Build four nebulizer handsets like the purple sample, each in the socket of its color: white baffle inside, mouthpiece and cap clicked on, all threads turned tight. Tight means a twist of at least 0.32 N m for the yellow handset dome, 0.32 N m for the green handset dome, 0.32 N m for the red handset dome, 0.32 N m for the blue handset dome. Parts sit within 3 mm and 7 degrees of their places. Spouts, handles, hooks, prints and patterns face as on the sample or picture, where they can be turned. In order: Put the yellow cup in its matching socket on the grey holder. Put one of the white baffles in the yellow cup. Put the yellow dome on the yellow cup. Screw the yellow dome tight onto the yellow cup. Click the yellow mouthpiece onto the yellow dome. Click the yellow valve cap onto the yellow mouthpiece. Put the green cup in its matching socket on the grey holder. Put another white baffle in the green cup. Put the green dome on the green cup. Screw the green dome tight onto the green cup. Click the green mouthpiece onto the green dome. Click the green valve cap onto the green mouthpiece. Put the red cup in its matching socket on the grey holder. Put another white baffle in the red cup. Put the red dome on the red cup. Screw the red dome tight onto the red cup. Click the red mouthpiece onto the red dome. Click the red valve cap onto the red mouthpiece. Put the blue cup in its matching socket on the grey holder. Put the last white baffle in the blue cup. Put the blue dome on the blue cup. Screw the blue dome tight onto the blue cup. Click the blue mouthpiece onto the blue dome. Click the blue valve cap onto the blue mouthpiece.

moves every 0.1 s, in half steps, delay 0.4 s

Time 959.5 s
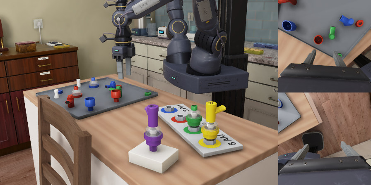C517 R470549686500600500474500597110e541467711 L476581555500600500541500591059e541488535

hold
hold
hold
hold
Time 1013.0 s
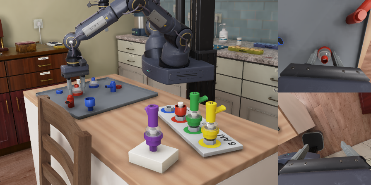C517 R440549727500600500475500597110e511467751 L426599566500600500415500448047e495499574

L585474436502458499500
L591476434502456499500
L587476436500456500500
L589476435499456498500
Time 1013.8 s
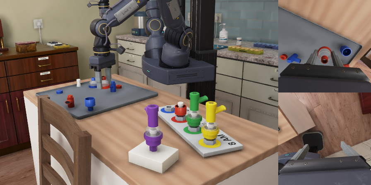C517 R441549727500600500475500597110e511467751 L463586538499600500456500410047e521485572

L586482435500456500500
L587484436499458498500e527504490
L589486435499456498500
L587488436500456500500
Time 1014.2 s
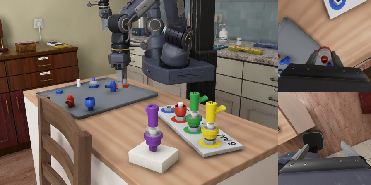C517 R441549727500600500475500597110e511467751 L482581524500600500489500401047e529482573

L586490435500458500500
L589494435500458500500
L589498435500460500500
L581508441497466500500
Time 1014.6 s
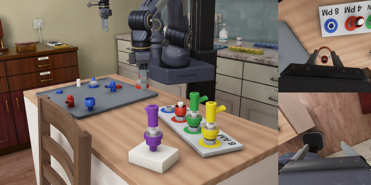C517 R441549727500600500475500597110e511467751 L502578509500600500523500403047e534484570

L567518452497474500500
L546526468500482500500
L524528485500490500500
L508514497
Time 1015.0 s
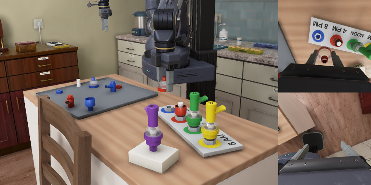C517 R441549727500600500475500597110e511467751 L521578494500600501551501414047e537490564

L504502502
hold
L500498503500498500500
hold
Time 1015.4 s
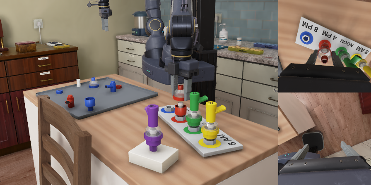C517 R441549727500600500475500597110e511467751 L529584488500600501561500421047e538495560

hold
hold
hold
hold
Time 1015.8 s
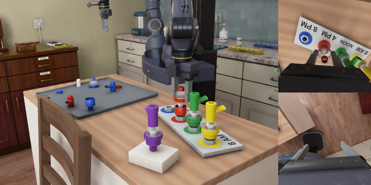C517 R441549727500600500475500597110e511467751 L529584488500600500562500421047e538495560

L501496504
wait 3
L501516502
L500532503
L501532504
L502522503
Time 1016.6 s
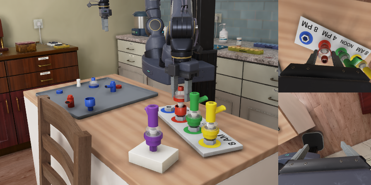C517 R441549727500600500475500597110e511467751 L529584488500600500562500421047e538494560

L502516503
L501514502
hold
hold
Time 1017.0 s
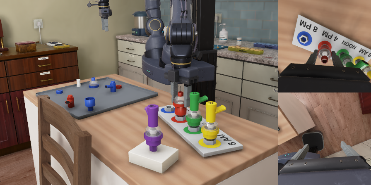C517 R441549727500600500475500597110e511467751 L528590488500600500562500421047e537497558

hold
L501506502500530500506e513502498
L501506502500562500500
L501506502500586500500
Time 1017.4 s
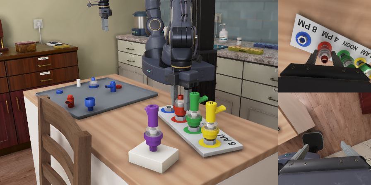C517 R441549727500600500475500597110e511467751 L528591488500600500562500421047e537497558

L501506502500602500500
L500506503500608500500
L501506504500610500500
L501506504500610500500e525506496
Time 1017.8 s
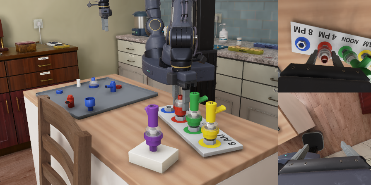C517 R441549727500600500475500597110e511467751 L528591488500600500526500403047e540497557

L501506504502612499500
L501506504503610500500
L501506504503610500500
L501506504502608499500
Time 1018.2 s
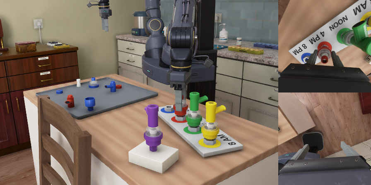C517 R441549727500600500475500597110e511467751 L528591488500600499448499415047e544498557

L501504504500610500500
L502504506500612500500e526510495
L502504506502610499500
L504504505502612499500
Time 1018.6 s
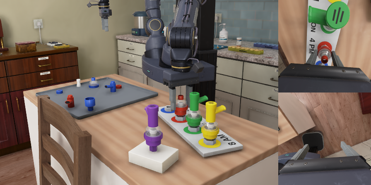C517 R441549727500600500475500597110e511467751 L528591488500600499402500480047e548499556

L504504505502610499500
L504504505502610499500
L504504505502610499500
L504504505502608499500e524514495
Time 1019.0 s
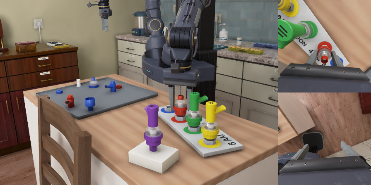C517 R441549727500600500475500597110e511467751 L528592488500600499419500559047e552500556

L504504505502608499500
L504504505500610500500
L504502505500612500500
L504502505499612498500
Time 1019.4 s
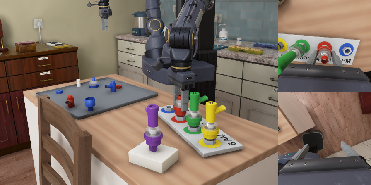C517 R440549727500600500475500597110e511467751 L528592488500600500488500599047e556503555

L502502503500606497500
L502502503502592499500e516518495
L504502502500574500500
L504502502500542500500
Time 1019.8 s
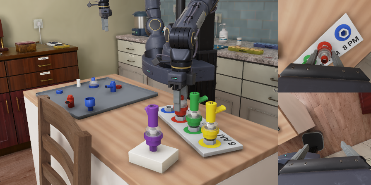C517 R441549727500600500475500597110e511467751 L528592488499600499565501576047e560504555

hold
hold
L502502503500502500510
hold
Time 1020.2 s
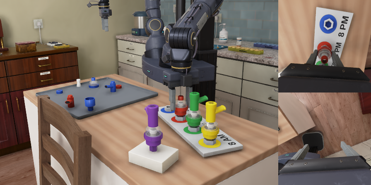C517 R441549727500600500475500597110e511467751 L528592488499600500595501532047e563507554

hold
hold
L501498502500494500500
L501496502500472500500
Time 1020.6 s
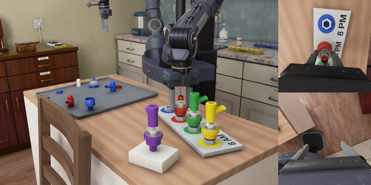C517 R441549727500600500475500597110e511467751 L528592488499600500595501531047e563507554

L501496502500446500500
L501498502500420500500
L500498503500404500500
L500496503500402500500e488492501
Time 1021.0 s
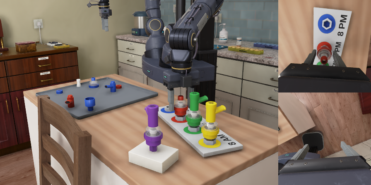C517 R441549727500600500475500597110e511467751 L528592488500600500592500539057e562507554

L500496503500402500500
L504498502500398500500
L501498502500400500500
L500498503500398500500
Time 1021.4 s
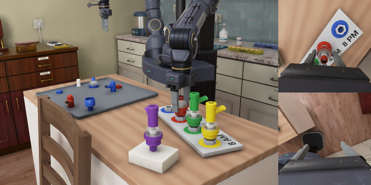C517 R441549727500600500475500597110e511467751 L528592488500600500548500588057e559505555

L500498503500398500500
L502498503500398500500e488494501
L501498502500400500500
L501498502501398502500
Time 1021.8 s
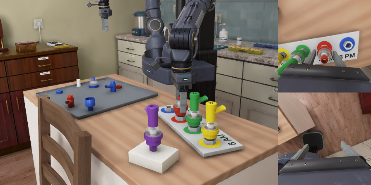C517 R441549727500600500475500597110e511467751 L528592488500600500473500596057e555502555

L501496502500398500500
L501496502500398500500
L500498503500398500500
L501498502500398500500
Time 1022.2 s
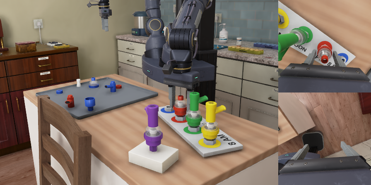C517 R441549727500600500475500597110e511467751 L528592488500600500414500551057e552501556

L501498502500398500500e490496503
L501498502500400500500
L502498503500400500500
L501496502498400501500
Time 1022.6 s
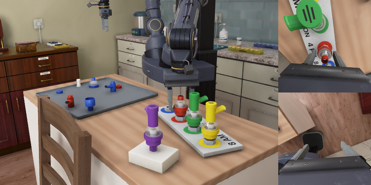C517 R441549727500600500475500597110e511467751 L528592488500600500403500475057e547499556

L501498502498398501500
L502498503500400500500
L501498504500398500500
L500498503500400500500e486500501
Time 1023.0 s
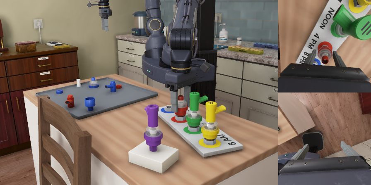C517 R441549727500600500475500597110e511467751 L528592488500600500448500415057e544498557

L501498502500402500500
L502498503500416500500
L501498502500432500500
L501498502500460500500
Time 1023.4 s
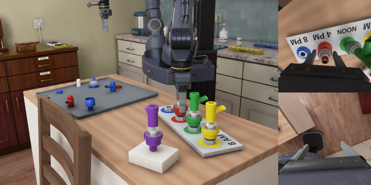C517 R441549727500600500475500597110e511467751 L528592488500600500522500402057e540497557

hold
hold
L502498503500500500500
hold
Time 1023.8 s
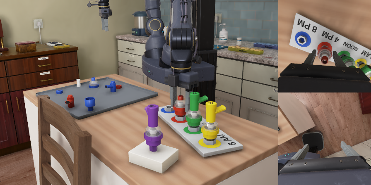C517 R440549727500600500475500597110e511467751 L528592488500600500566500425057e537497557

L501498502500500500496
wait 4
L501496502500500500496
hold
L502498503498500501496
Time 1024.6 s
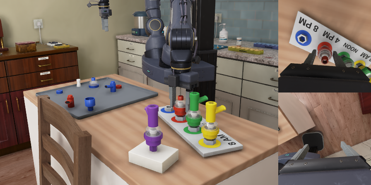C517 R441549727500600500475500597110e511467751 L528592488500600500567500426053e537498557

hold
L502498503500500500496
hold
hold
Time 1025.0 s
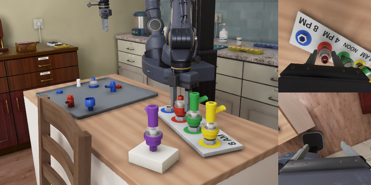C517 R441549727500600500475500597110e511467751 L528592488500600500567500426047e537497558

L501500502
L501502502
L502504503500506500500
L502504503500530500500
L501504502500558500500
L501504502500584500500
